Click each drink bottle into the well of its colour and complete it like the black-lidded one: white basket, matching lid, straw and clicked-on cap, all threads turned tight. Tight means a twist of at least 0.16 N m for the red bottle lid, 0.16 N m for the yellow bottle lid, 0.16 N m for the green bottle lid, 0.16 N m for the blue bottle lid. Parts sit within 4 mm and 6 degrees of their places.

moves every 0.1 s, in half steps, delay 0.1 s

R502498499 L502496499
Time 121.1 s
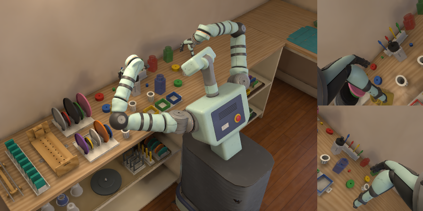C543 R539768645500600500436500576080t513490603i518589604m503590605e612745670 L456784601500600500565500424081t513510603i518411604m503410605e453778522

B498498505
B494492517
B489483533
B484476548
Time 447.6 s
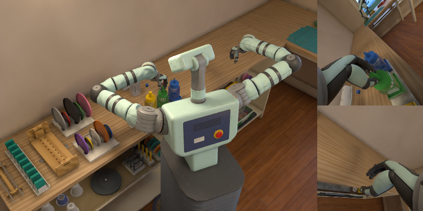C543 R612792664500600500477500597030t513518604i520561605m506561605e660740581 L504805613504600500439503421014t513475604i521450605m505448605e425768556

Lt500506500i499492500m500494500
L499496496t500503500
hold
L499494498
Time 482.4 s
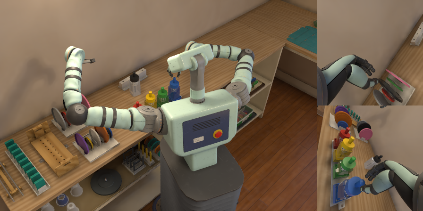C543 R523791629500600500401500515030t513515605i520558605m506559606e620757624 L397757581500600500549500413016t513475604i520446605m505446605e417739491

R571472527500526500500t500487499i500517500m500517500
R586484535498532501500t500485500i500517500m500517500
R593490537498534501500m500512499
R595494536500534500500
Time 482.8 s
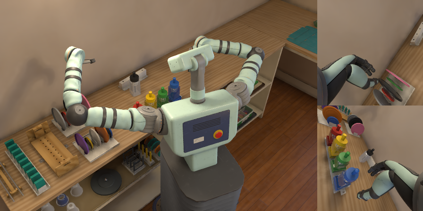C543 R539786635499600500407500536067t513499605i520580606m506579606e635752615 L397757580500600500549500413016t513475604i520446605m505446605e417739491

R595496536500536500500t500498499
R594498534499536498500
R594500534499534498500
R593500537499536498500
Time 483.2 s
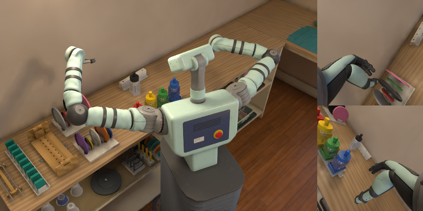C543 R559785643499600500419500559074t513496604i520583606m506584605e649748603 L397757580500600500549500413016t513475604i520446605m505446605e417739491

R593498537501536498500
R593496537502534499500
R594498534500536500500
R594498534499536498500
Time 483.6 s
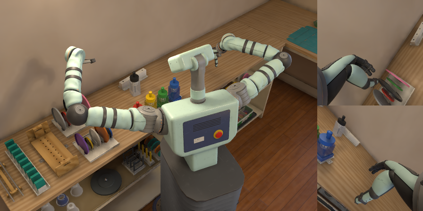C543 R580785652499600500438499579075t513496604i520583606m506584605e657743591 L397757580500600500549500413016t513475604i520446605m505446605e417739491

R592500535499536498500
R592502535500534500500
R585506533502532499500
R573510528501528498500
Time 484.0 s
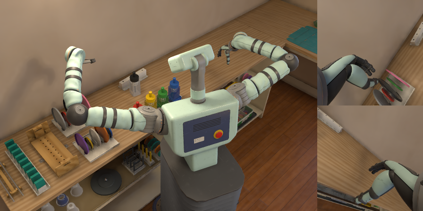C543 R600786660499600500461500592075t513496604i520583606m506584605e660740583 L397757580500600500549500413016t513475604i520446605m505446605e417739491

R556516521499522498500
R542518514500516500500
R526518509502510499500
R511512503
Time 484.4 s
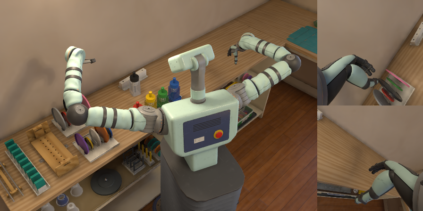C543 R611790664499600500476500597075t513496604i520583606m506584605e660740581 L397757580500600500549500413016t513475604i520446605m505446605e417739491

R504506499
R501500498500500500500
hold
hold
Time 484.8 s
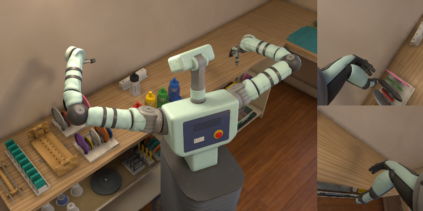C543 R612792665500600500477500597075t513496604i520583606m506584605e660740581 L397757580500600500549500413016t513475604i520446605m505446605e417739491

hold
R499498498
R497498497
hold
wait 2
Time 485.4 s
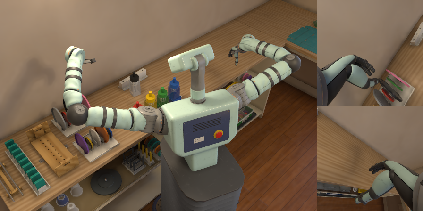C543 R612792664500600500477500597075t513496604i520583606m506584605e660740581 L397757580500600500549500413016t513475604i520446605m505446605e417739491

hold
hold
hold
hold
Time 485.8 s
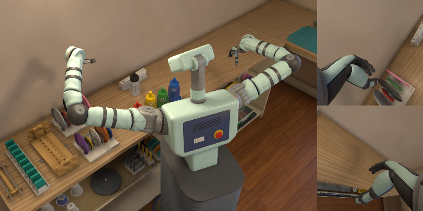C543 R612792664500600500477500597075t513496604i520583606m506584605e660740581 L397757580500600500549500413016t513475604i520446605m505446605e417739491

hold
hold
hold
hold
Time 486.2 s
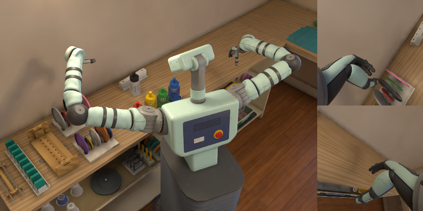C543 R612792664500600500477500597075t513496604i520583606m506584605e660740581 L397757580500600500549500413016t513475604i520446605m505446605e417739491

done
